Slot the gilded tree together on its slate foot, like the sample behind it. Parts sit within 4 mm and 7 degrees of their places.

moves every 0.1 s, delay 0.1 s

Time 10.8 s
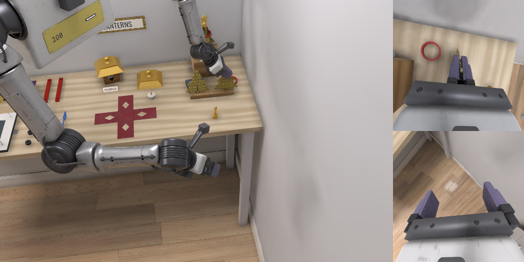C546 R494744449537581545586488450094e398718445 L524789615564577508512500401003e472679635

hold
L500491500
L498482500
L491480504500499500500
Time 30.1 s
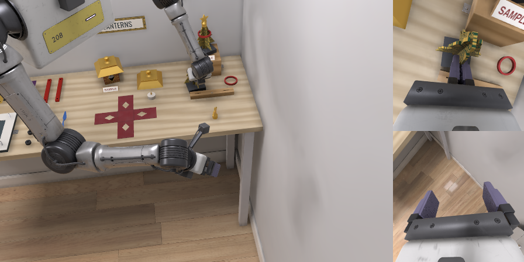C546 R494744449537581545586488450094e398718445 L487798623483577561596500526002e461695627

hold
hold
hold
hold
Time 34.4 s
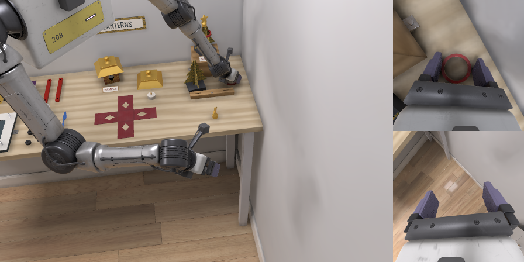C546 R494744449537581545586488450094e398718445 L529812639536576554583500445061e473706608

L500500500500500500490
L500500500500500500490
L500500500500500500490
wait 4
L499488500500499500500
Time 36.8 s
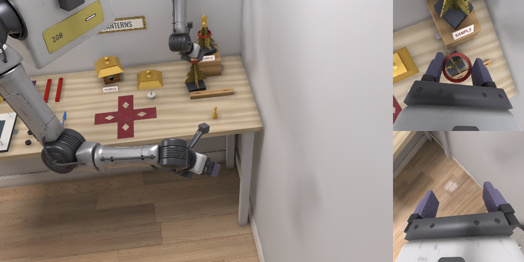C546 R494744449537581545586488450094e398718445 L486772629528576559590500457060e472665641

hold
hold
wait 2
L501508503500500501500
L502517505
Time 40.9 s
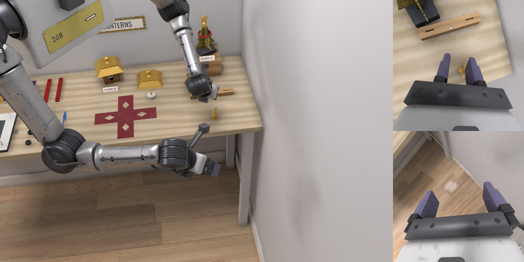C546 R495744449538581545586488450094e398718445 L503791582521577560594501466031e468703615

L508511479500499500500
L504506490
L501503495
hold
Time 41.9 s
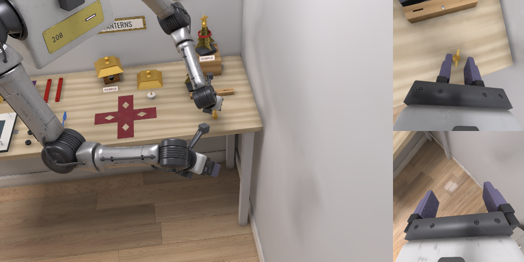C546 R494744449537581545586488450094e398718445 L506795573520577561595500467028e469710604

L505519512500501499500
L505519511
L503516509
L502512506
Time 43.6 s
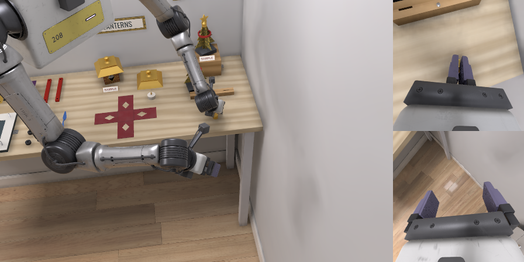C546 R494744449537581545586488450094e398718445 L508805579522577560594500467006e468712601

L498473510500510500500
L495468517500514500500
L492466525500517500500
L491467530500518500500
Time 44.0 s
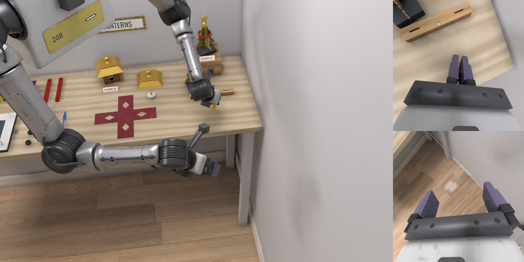C546 R494744449537581545586488450094e398718445 L506793584531577556588499452006e469705612

L490468534501519500500
L489470536501519500500
L487473538500519500500
L487475538500519500500
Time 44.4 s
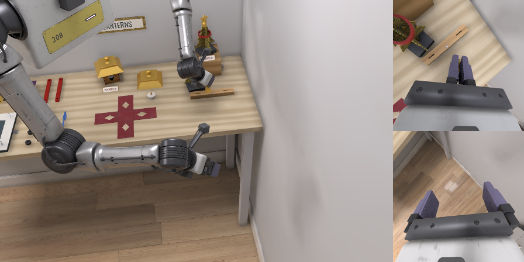C546 R494744449537581545586488450094e398718445 L502781597545577546572500431006e472687629

L487476539500519500500
L487477539500519500500
L486479540500518500500
L486481539500518500500
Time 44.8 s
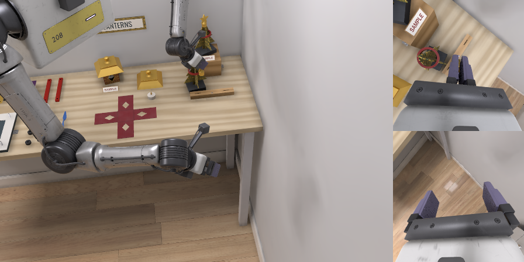C546 R494744449537581545586488450094e398718445 L496771613556577532551499414006e476667638

L487485536500516500500
L488490531500514500500
L492496522501510500500
L495501513501506500500
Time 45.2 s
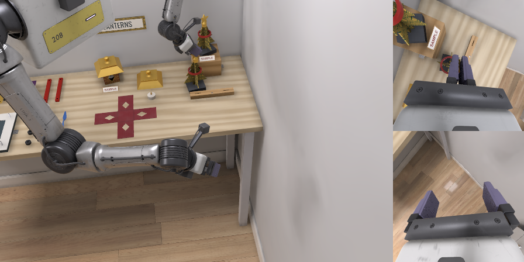C546 R494744449538581545586488450094e398718445 L490765627561577519531499405006e481654641

L498502506500503500500
hold
L500500501
hold
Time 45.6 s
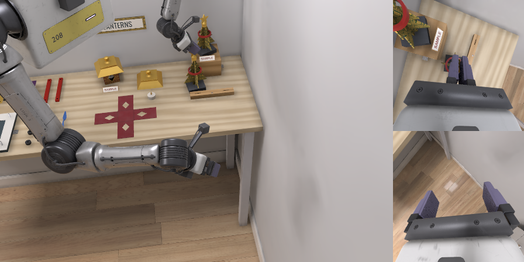C546 R494744449537581545586488450094e398718445 L489766629562577517527500404006e480653641

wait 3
L500502500
L500504500
L500505500501501500500
L500505500
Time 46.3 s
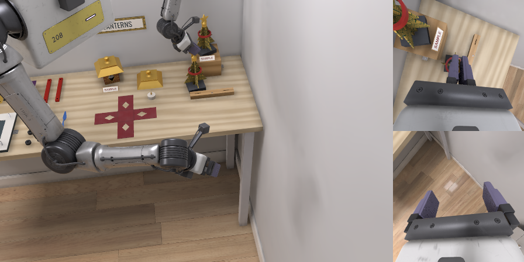C546 R494744449537581545586488450094e398718445 L489767629562577517527500404006e480654641

L500505500
L500505500
L500505500
L500505500
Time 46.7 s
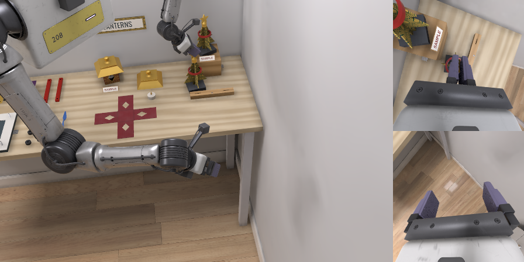C546 R494744449537581545586488450094e398718445 L489769629562576517526501403006e479656641

L500506500
L500505500
L500504500
hold
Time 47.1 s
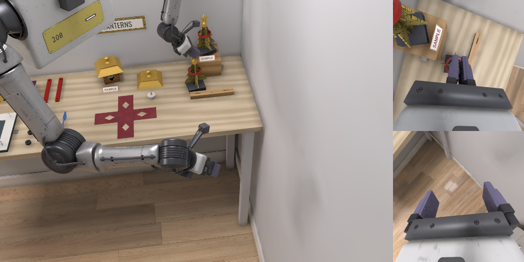C546 R494744449537581545586488450094e398718445 L489771629562576517526500403006e477658641

hold
hold
L500500500
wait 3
L500500500500500500520
hold
hold
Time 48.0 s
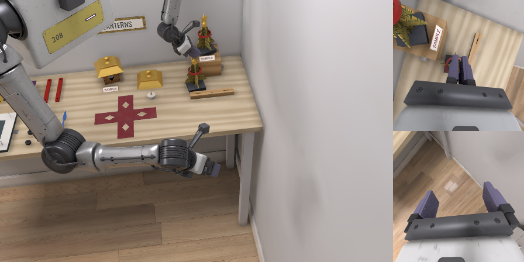C546 R494744449537581545586488450094e398718445 L489771629562576517526500403006e477658641

hold
hold
hold
L498498499
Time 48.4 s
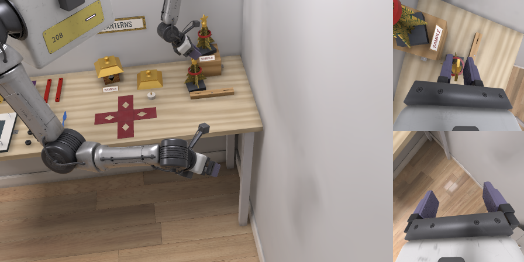C546 R494744449537581545586488450094e398718445 L489771629562576517526500403026e477658641

L494491498
L488483498
L480475496
L474472494
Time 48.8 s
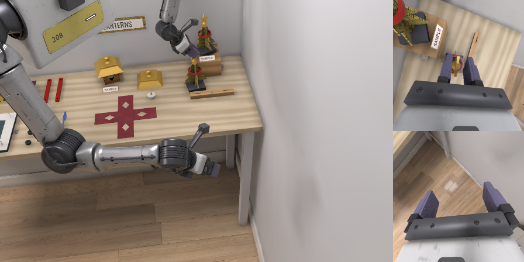C546 R494744449538581545586488450094e398718445 L487767629562576517526500404026e478656641

L470474493
L472480494
L479487495
L488493497
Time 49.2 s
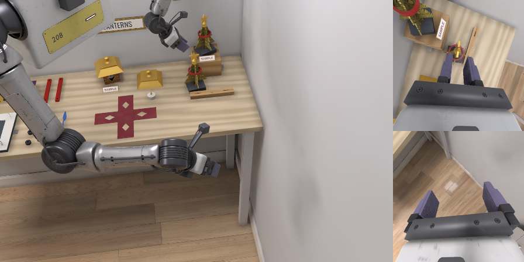C546 R494744449537581545586488450094e398718445 L476757626562577517526500403026e480651641

L494497498
hold
hold
L500500500
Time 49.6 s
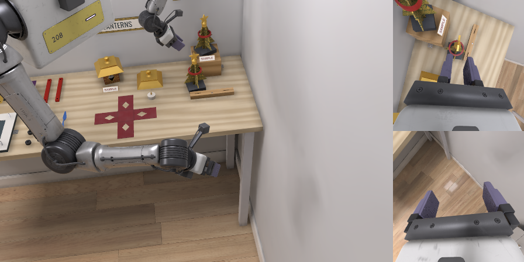C546 R494744449537581545586488450094e398718445 L472755625562576517526501403026e480651642

hold
hold
hold
hold
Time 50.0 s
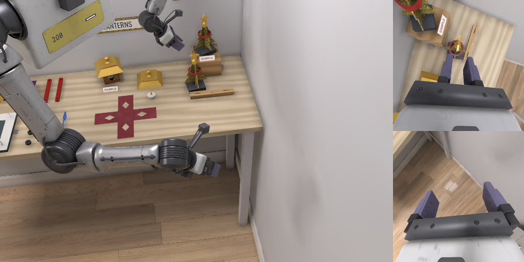C546 R494744449537581545586488450094e398718445 L472755625562576517526501403026e480651642

hold
hold
hold
hold
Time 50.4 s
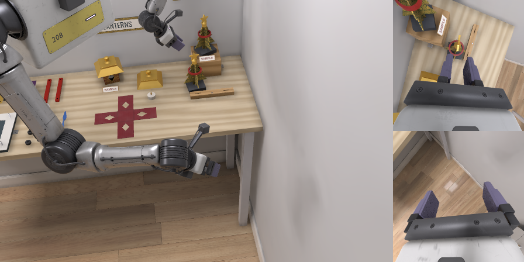C546 R494744449537581545586488450094e398718445 L472755625562576517526501403026e480651642

done
